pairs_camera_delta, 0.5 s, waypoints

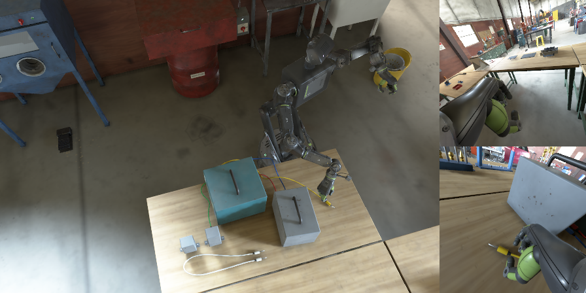R 655 310 2090, 27 66 70, -71 63 -32, 16, tips 17 25 106, 17 68 108, 7 44 74, -10 40 66, -21 39 60. L 1010 -319 2094, 5 82 57, -76 -34 55, 15, tips 17 -26 107, 17 -68 108, 6 -43 75, -10 -40 67, -21 -39 59. Base. Camera 2040, -6 -50 -86

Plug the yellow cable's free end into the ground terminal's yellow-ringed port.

R: position x=-4 y=+30 z=+40 rotation rx=-0.3 ry=+0.3 rz=+1.2 grip=+1 thumb thumb_x=+0 thumb_y=+0 thumb_z=+0 index index_x=+0 index_y=+0 index_z=+0 middle middle_x=+0 middle_y=+0 middle_z=+0 ring ring_x=+0 ring_y=+0 ring_z=+0 little little_x=+0 little_y=+0 little_z=+0 | L: position x=+0 y=+0 z=+0 grip=-1 thumb thumb_x=+0 thumb_y=+0 thumb_z=+0 index index_x=+0 index_y=+0 index_z=+0 middle middle_x=+0 middle_y=+0 middle_z=+0 ring ring_x=+0 ring_y=+0 ring_z=+0 little little_x=+0 little_y=+0 little_z=+0 | base forward=+0 left=+0 turn_left=+0.0
